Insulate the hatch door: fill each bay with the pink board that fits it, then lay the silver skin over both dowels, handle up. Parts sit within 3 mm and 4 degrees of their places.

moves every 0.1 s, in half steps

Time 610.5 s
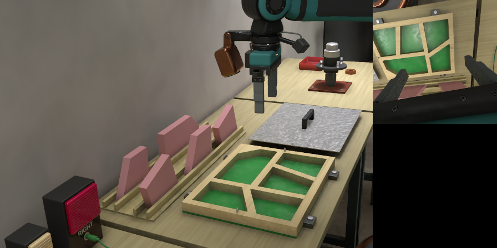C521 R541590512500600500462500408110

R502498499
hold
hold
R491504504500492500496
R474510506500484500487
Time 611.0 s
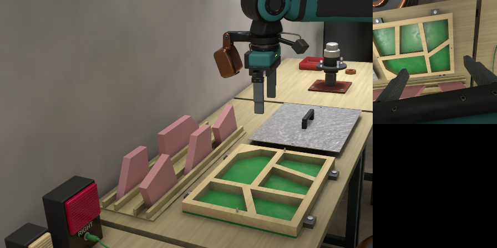C521 R540591511500600500463500407098

R449524512500468500500
R425536518500454500488
R405546524500440500500
R389552527500432500488
R379558530500426500500
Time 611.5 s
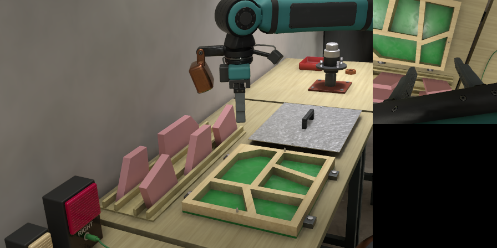C521 R524599515501600500496500400073

R376560531500424502489
R376560530498422502500
R375560532500422502491
R376560532500422502500
R375560532500424500495
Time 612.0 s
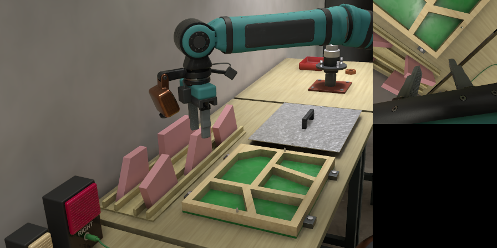C521 R499611521500600500546500411048

R376560531500424500500
R376558529499424502500
R385554527499428502500
R399548525499436501500
R424536520501450501500
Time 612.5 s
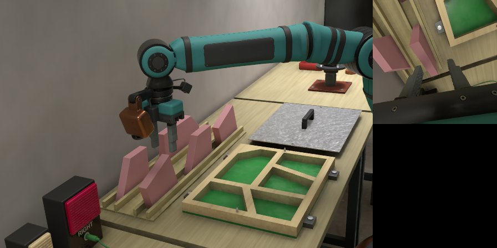C521 R476622526500600500582499443048

R446526515501466502497
R469512508501480502497
hold
R496500502
hold
hold
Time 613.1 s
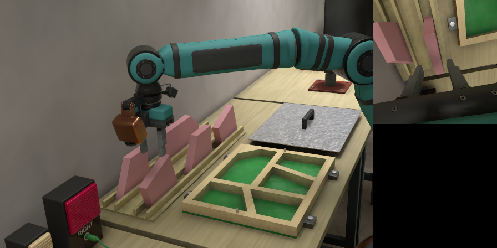C521 R471625527500600500588500453045

hold
hold
hold
hold
R503496501
R504494500
R505492502
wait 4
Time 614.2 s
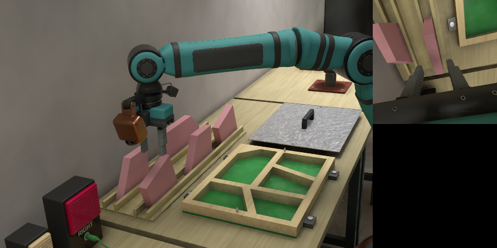C521 R471624527500600500588500453045

R502516499
R502536499
R502570499499502498500
R500590500
R502588499
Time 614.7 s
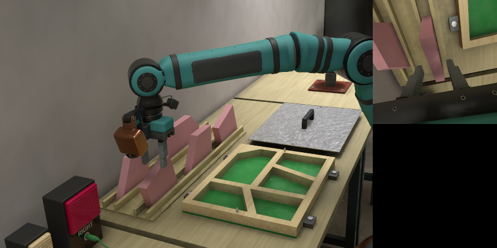C521 R471635527501600500588499452045

R503572501
R503540501
R503518501
hold
hold
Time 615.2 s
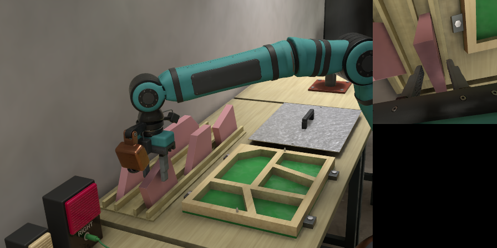C521 R471643527501600500588499452045

R503496501498500501475
hold
hold
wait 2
R503498501501500502495
hold
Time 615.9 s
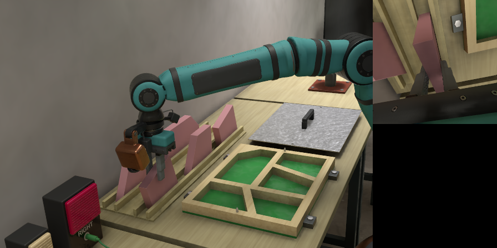C521 R471643527500600499588499452023

hold
R503496501500500500500
hold
hold
R503480501
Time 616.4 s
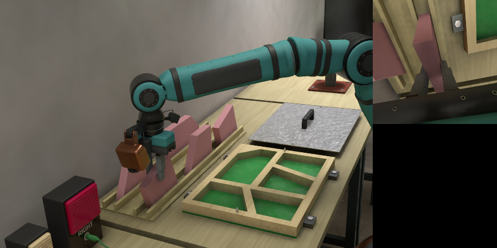C521 R471643527500600500588500452023

R503460501
R508424502497502499500
R522402506496508497500
R557412517489526492500
R595444527482544487500
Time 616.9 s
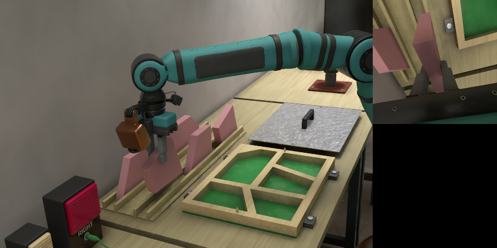C521 R475629528502600497585497447023

R624478536474558483500
R636496540471566479500
R639504539470568478500
R639508538471568478500
R639508538470568479500
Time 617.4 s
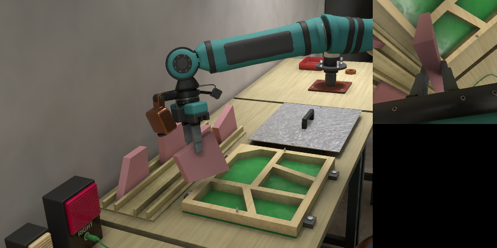C521 R500629535509596475553474419023

R638508540470568481500
R638508542469568482500
R635508541468566483500
R635506540466566488500
R632506540467566494500
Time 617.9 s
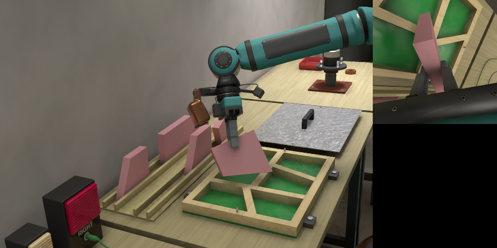C521 R526631543503588452510452413023

R629506541466568497500
R628506542466568502500
R625506545466568505500
R625506545467568508500
R625506546468568513500
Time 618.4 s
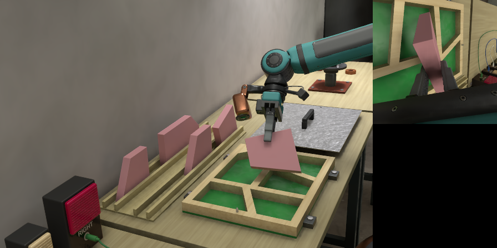C521 R550632551475574437474433431023

R622508547471568515500
R617510546472566516500
R608514544476560515500
R582528534482546512500
R553540522489530509500
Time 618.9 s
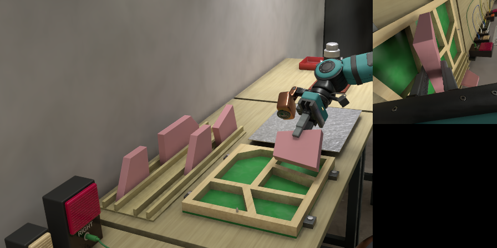C521 R571635559444559442459419458023

R526536511
hold
hold
hold
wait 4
R499500499
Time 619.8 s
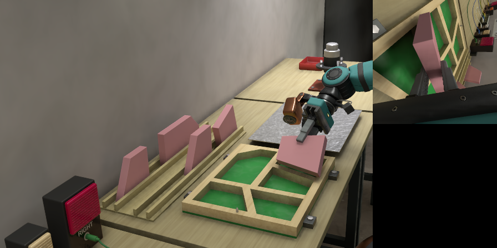C521 R573639560441558444458418460023

hold
hold
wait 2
R504506498499500499500
R506514500497500500500
R506516500
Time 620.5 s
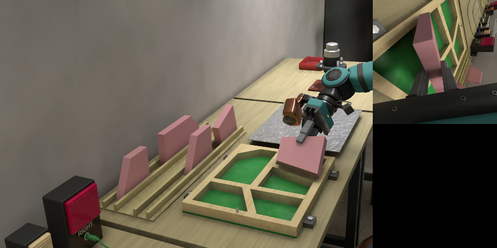C521 R573640560441557443458418461023

R504510501499500501540
R503504500500500500540
R501500499500500500540
R501498499500500500540
R501498499500500500540
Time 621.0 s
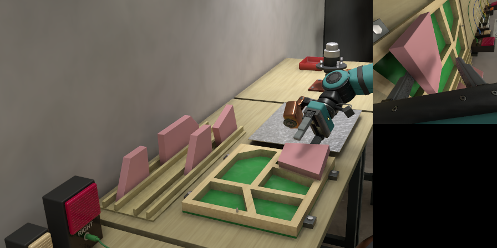C521 R573642560441557443458418461089

R501498501500500500521
hold
hold
hold
R506498503
R509496505
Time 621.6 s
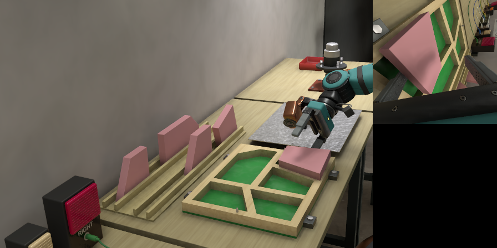C521 R573642560441557443458418461110

R512500508503500497500
R512504508507500493500
R509510505516500485500
R504510501523498478500
R499510499530498471500
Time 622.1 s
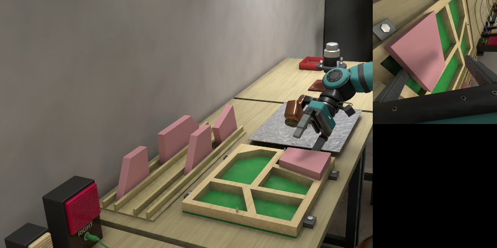C521 R575643562444564447454423456110

R496508496534498466500
R493508493537496464500
R494508489539494462500
R496510487539488463500
R496510484539484463500
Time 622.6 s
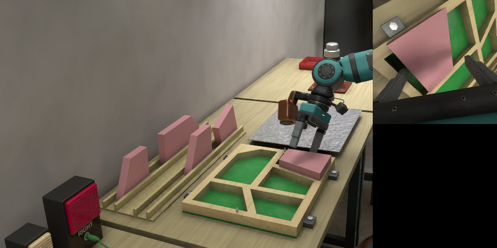C521 R574645560464586463440449439110

R496510484540482464500
R495510483541482464500
R497512484540484467500
R498514486541488468500
R500516490536492471500
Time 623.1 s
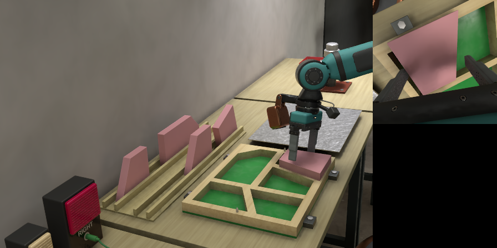C521 R573648557489598486439482423110

R499516493531496475500
R502516499521498484500
R504516502
R505512504
R504508502502500499494
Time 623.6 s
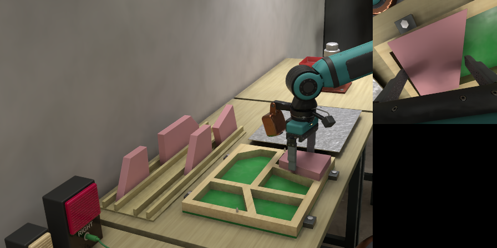C521 R573651557500600500440500420110

hold
hold
R503498500500500500494
hold
R503498500498500501494
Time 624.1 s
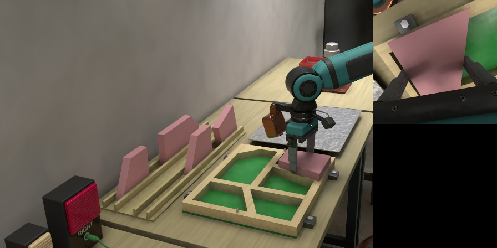C521 R573652557500600500440500420102

hold
R502498499500500500494
R502498499500500500500
hold
hold
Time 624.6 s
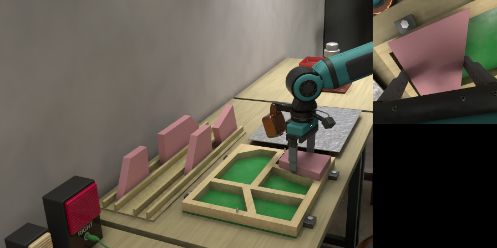C521 R573652557500600500440500420101

R500490513
R497486525500498500500
R495490536
R495498539502496499500
R496508531
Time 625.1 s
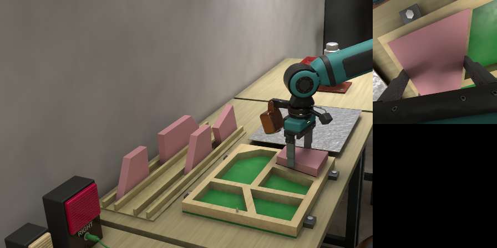C521 R572651562501600500441500420101

R499514518
R500516507
R501516502
hold
hold
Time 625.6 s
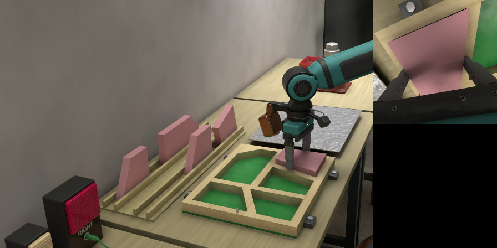C521 R572654564501600500441501419101

R503502500
hold
hold
R502500499500500500510
hold
hold
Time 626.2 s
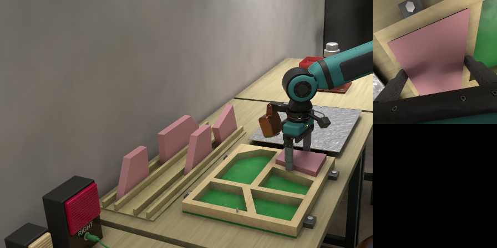C521 R572654564501600500441501419110

hold
R503490500
R501474502
R501464502
R502462499
R506472495
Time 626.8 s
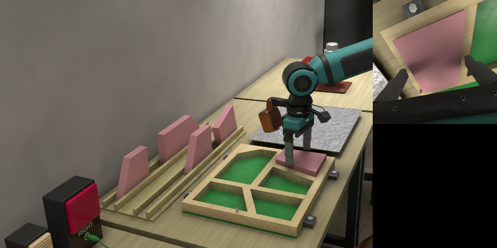C521 R572650564501600500441501419110

R515482489498500501500
R517490490
R514496492
hold
R503498498
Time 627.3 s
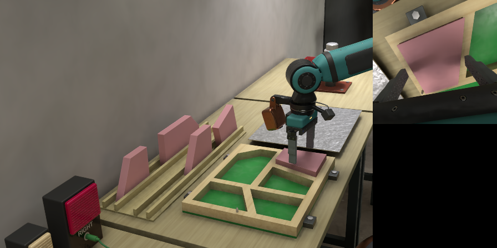C521 R574648562500600500441500419110

R502498499500500500466
hold
hold
hold
R503502500
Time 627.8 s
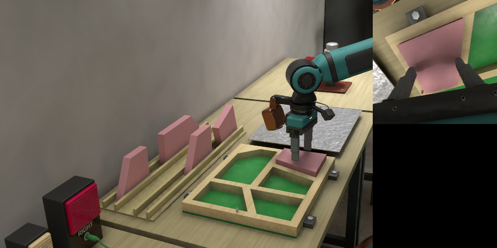C521 R574648562500600500441500419076

R502510499
R502518499
R502524499
R503526500
R503526500
